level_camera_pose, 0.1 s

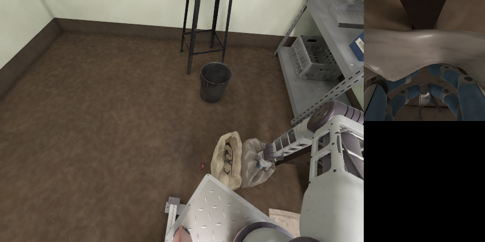R 513 1002 241, 15 99 0, -2 0 -100, 14, tips 18 -15 147, 18 14 147, -18 15 145, -18 -14 144. Base. Camera 1089, 0 87 49, 100 0 0
R628751310515599500498500400014t500500500i500500500m500500500r500500500 B500500500

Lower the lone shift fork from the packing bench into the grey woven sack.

R627757311515599500498501400014t500499500m500488495r500511496
